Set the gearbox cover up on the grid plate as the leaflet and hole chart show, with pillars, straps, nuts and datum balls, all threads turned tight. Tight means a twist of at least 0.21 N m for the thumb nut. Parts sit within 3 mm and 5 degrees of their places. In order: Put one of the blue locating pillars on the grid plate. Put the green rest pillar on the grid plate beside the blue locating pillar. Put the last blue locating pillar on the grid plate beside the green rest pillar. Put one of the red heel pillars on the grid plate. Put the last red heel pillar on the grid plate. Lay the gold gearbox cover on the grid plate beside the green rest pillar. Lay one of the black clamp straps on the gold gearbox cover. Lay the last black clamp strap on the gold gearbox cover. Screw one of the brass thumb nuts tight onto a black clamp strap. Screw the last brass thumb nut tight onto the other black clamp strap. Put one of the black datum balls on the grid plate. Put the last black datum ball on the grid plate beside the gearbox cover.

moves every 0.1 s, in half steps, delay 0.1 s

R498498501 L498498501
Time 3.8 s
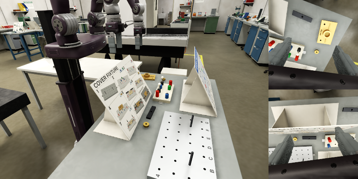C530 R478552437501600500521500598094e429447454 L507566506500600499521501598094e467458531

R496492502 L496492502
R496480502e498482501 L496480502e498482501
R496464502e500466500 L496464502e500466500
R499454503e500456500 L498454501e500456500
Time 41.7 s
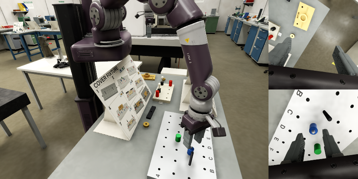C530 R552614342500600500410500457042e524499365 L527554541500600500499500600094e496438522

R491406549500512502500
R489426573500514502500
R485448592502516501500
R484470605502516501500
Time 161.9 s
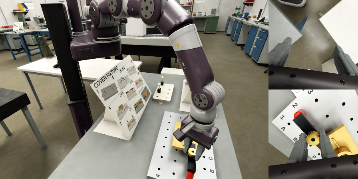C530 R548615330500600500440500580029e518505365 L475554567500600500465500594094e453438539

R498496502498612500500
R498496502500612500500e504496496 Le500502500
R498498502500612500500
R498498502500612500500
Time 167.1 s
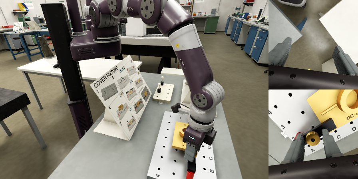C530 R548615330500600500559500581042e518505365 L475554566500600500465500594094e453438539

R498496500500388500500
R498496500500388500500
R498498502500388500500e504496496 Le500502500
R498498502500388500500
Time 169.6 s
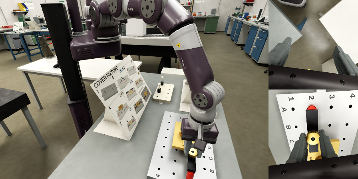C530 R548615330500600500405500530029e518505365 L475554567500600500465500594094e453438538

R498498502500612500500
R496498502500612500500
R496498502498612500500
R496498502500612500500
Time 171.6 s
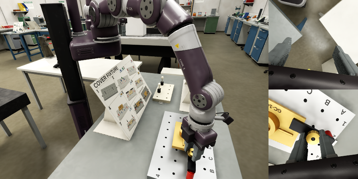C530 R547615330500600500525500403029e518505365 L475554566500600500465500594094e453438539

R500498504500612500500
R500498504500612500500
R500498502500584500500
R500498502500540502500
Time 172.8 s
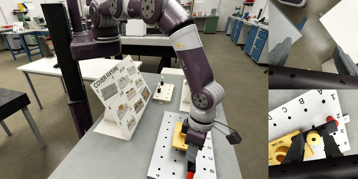C530 R548616330500600500452500412042e518505365 L475554567500600500465500594094e453438538

R498498502502390500500
R498498502502388500500
R498498502500388500500
R498496500500388498500
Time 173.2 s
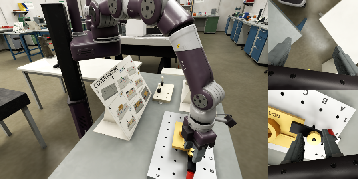C530 R548616330500600500532500405042e518505365 L475554567500600500465500594094e453438538

R498496502500388500500
R498496502500388500500
R500498502502388500500
R498498500502388500500
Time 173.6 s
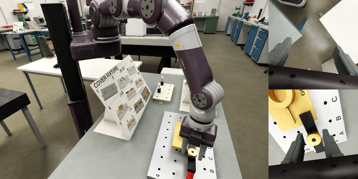C530 R548615330500600500592500460042e518505365 L475554567500600500465500594094e453438538

R498498502502388500500
R498498502500388500500
R498498502500388500500
R498496502500388500500
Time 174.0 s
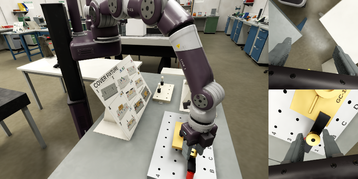C530 R548616330500600500591500541042e518505365 L475554566500600500465500594094e453438538

R498496502502388500500
R498498502502388500500
R498500500502388500500
R498498500500388498500
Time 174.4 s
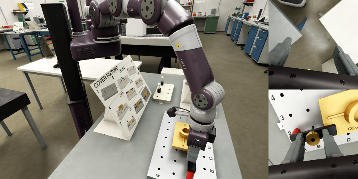C530 R548616330499600500532500595042e518506365 L475554567500600500465500594094e453438538

R498496502500388498500
R498496502500388500500
R500498502500388500500
R500498502500388500500
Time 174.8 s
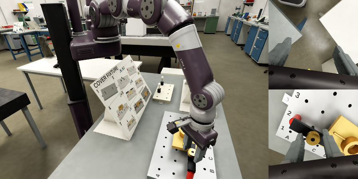C530 R548615330500600500451500587042e518505365 L475554567500600500465500594094e453438538

R498498502500388500500
R498498502500388500500
R498498502502386500500
R498496502502386498500
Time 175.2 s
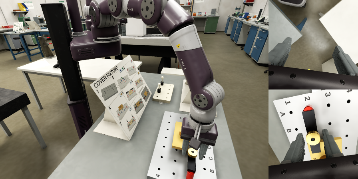C530 R548616330500600500403500523042e518506365 L475554566500600500465500594094e453438538

R498498502500388498500
R498498502500418500500
R498496502500462500500
hold
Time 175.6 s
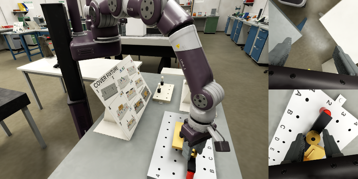C530 R548616330499600500410500456042e518506365 L475554567500600500465500594094e453438538

hold
R500498500500500500460
R500498500500500500460
R500498502500500500471
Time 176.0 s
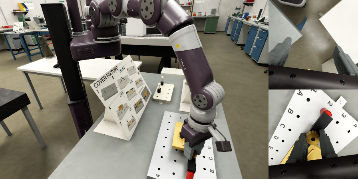C530 R548616330500600500411500455029e518506365 L475554567500600500465500594094e453438538

hold
hold
R498498502498530500500
R498498502498574500500
R498498502498604500500
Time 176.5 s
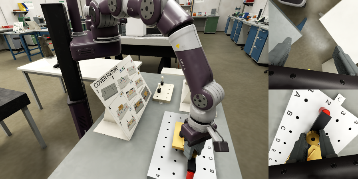C530 R548616330500600500405500469029e518506365 L475554566500600500465500594094e453438538

R498498502500612500500
R498498502500612500500
R498498502500612500500
R498498502498612500500
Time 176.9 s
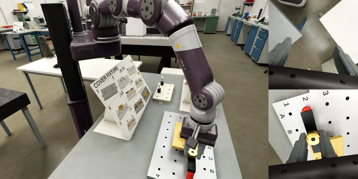C530 R548616330500600500413500549029e518506365 L475554567500600500465500594094e453438538

R498498502498612500500
R498498502500612500500
R496498504500612500500
R496498504500612500500
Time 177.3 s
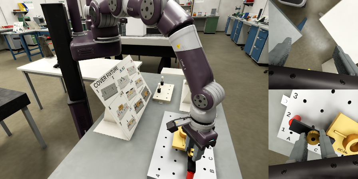C530 R548616330500600500477500597029e518506365 L475554567500600500465500594094e453438538

R496498504500612500500
R496498504500614500500
R496498504500614502500
R496498504500612502500
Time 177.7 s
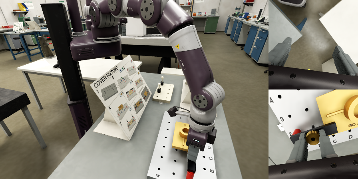C530 R548616330500600500557500582029e517506365 L475554566500600500465500594094e453438538

R498498504500612500500
R497498506498612500500
R497498506498612500500
R497498506500612500500
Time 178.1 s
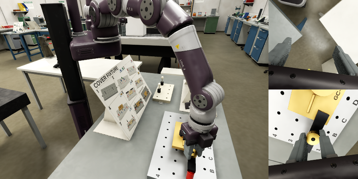C530 R548616329500600499599500514029e517506365 L475554566500600500465500594094e453438538

R497498506502614500500
R497498506500612500500
R498498504500612500500
R500498504500612500500
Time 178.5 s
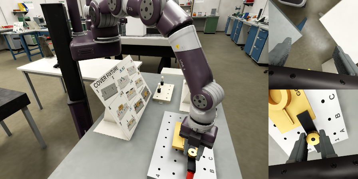C530 R548616330500600500577500436029e517506365 L475554566500600500465500594094e453438538

R500498504500612500500
R500498504500612500500
R500498504500612500500
R500498504498612500500
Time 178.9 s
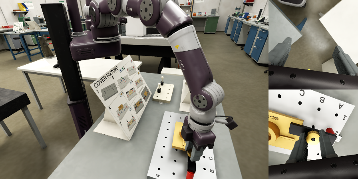C530 R547616330500600500504500400029e517506365 L475554567500600500465500594094e453438538

R500498504498612500500
R500498504498584500500
R500498502500540500500
hold
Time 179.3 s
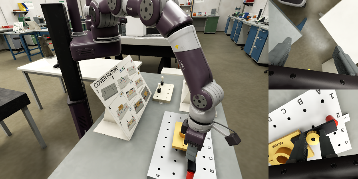C530 R547616330500600500440500420029e517506365 L475554566500600500465500594094e453438538

hold
R500498502500500500513
hold
R498498502500498500500
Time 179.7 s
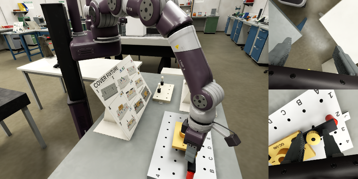C530 R548616330500600500439500421042e517506365 L475554567500600500465500594094e453438538

R498498502500472500500
R498496502500430500500
R498496502500404500500
R498498502500394498500
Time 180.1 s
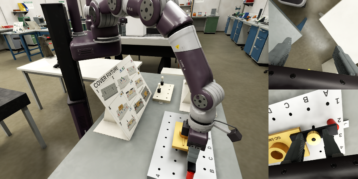C530 R548616330500600500468500405042e517506365 L475554567500600500465500594094e453438538

R498498502502394498500
R498498502502394500500
R500496502500394500500
R500496502500394500500
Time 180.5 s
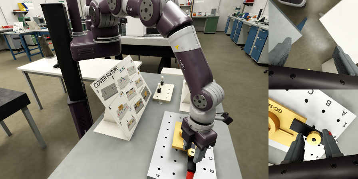C530 R548616330500600500545500411042e517507365 L475554566500600500465500594094e453438538

R498496502500396500500
R498498502502396500500
R498498500502394500500
R498498500502394498500
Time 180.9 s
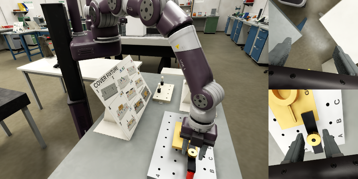C530 R548616330500600500595500468042e517506365 L475554567500600500465500594094e453438538

R498496502500394498500
R498496502500394500500
R498496502500394500500
R498498502500394500500e504496496 Le498500500
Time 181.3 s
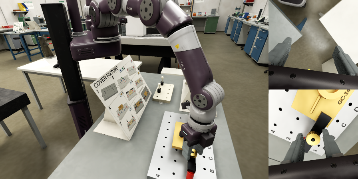C530 R548616330500600500589500545042e517506365 L475554567500600500465500594094e453438538

R498498502500394500500
R498498502502394500500
R498498502502394500500
R498498502500394500500
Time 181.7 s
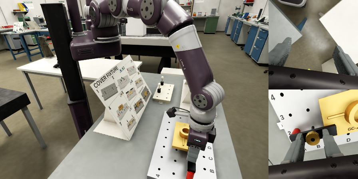C530 R548616330500600500531500595042e518506365 L475554566500600500465500594094e453438538

R498498502500394500500
R500496500500394500500
R500496500500394498500
R498498502500394498500
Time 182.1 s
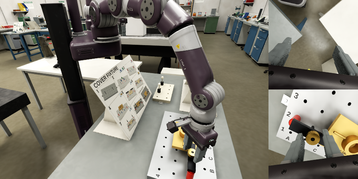C530 R548616330500600500455500589042e518506365 L475554567500600500465500594094e453438538

R496498502500394500500
R498498502500394500500
R500496502500394500500
R498496502500394500500
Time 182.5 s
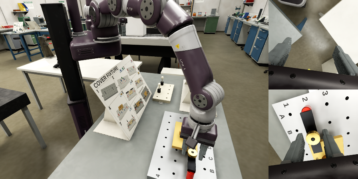C530 R548616330500600500405500531042e518506365 L475554566500600500465500594094e453438538

R498498502500422500500
R498498502500464500500
hold
hold
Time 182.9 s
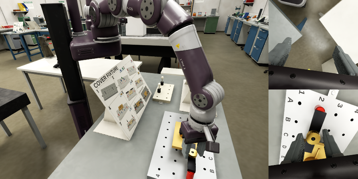C530 R548615330500600500401500486042e518506365 L475554567500600500465500594094e453438538

R498498502500502500460
R498498502500500500460
R498498502500500500469
hold
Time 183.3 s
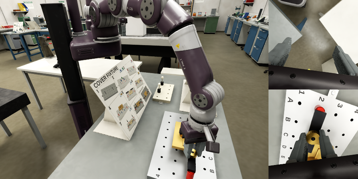C530 R548615330500600500401500486028e518506365 L475554567500600500465500594094e453438538

hold
R498498502500528500500
R498498502500570500500
R498498502500596500500
R498498502498604500500
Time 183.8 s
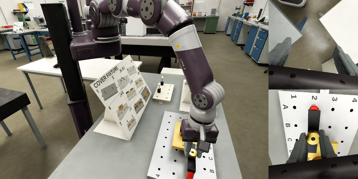C530 R548616330500600500402500520028e518506365 L475554567500600500465500594094e453438538

R498498502498606500500
R498498502500606500500
R498498502500606500500
R496498502500606500500
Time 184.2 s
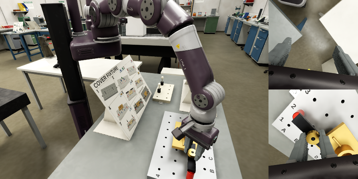C530 R548616330500600500444500583028e518506365 L475554567500600500465500594094e453438538

R496498502498606500500
R496498504498606500500
R496498504500606500500
R496498504500606500500
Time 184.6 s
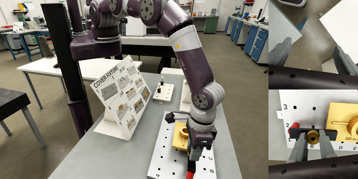C530 R548616330500600500519500598028e518506365 L475554566500600500465500594094e453438538

R496498504500606500500
R496496504500606500500
R495496506500606502500
R497496506500606502500
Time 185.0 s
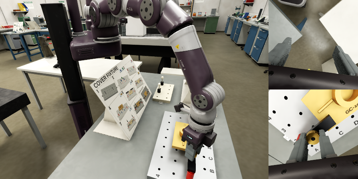C530 R548616329500600500583500556028e517506365 L475554566500600500465500594094e453438538

R497496506500592500500
R497496506500568500500
R497496506500554500500
R497496506500550500500
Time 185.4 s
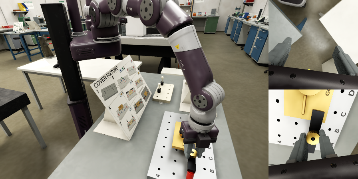C530 R548616329500600500600500499028e517506365 L475554566500600500465500594094e453438538

R498496504500542500500
R498496504500528500500
R498496504500520500500
R498498502500498500500
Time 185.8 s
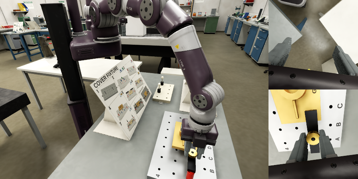C530 R548616330500600500596500473028e517506365 L475554567500600500465500594094e453438538

hold
hold
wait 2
R498498502500498500516
hold
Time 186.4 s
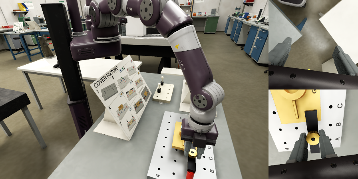C530 R548616330500600500597500475028e517506365 L475554567500600500465500594094e453438538

hold
hold
R500494502
R498474502
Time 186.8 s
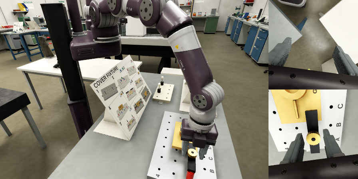C530 R548616330500600500597500476044e517506365 L475554567500600500465500594094e453438538

R497450506
R493430523500496500500
R491420545500488500500
R484436573500482500500
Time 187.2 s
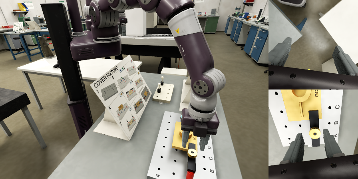C530 R547605333500600500597499478044e517497367 L475554566500600500465500594094e453438538

R482462595502478500500
R478484606502478502500
R478496608502476502500
R478500610502476500500
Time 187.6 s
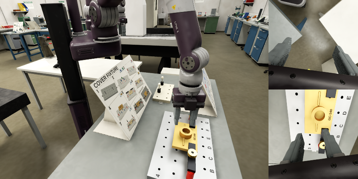C530 R543598352500600499600500493044e518481375 L475554567500600500465500594094e453438538

R478500608502476500500
R478502610502476500500
R480502610502476500500
R482502609502476500500
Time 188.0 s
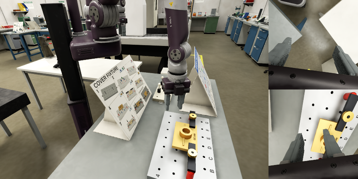C530 R539599375500600499599500511044e521475386 L475554567500600500465500594094e453438538

R484502609502476500500
R488502609502476500500
R492502608502476500500e515498580 Le500498500
R494502608502476502500e498502590 Le500498500
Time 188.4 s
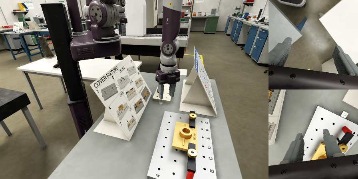C530 R536599398500600500596500528044e526473399 L475554567500600500465500594094e453438538

R498500608502476500500e490504595 Le500498500
R504500607500476500500e493500596
R510500608502476500500e500502595
R514500606502476500500e498504592
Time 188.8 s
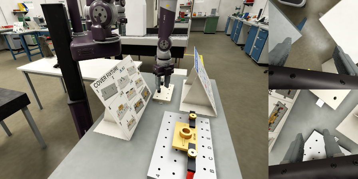C530 R536600421500600499590500544044e527473419 L475554567500600500465500594094e453438538

R518500607502476500500e494506590
R520498607502476500500e496504588 Le498500500
R525498605500476500500e489504583
R526498608500476500500e479510578
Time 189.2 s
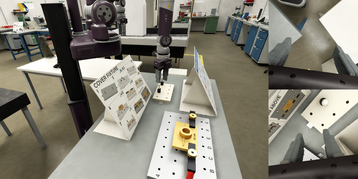C530 R539601444500600500581500559044e529474438 L475554567500600500465500594094e453438539

R525500605500476498500
R520502607502476498500
R520504607502476500500
R521512603502476500500
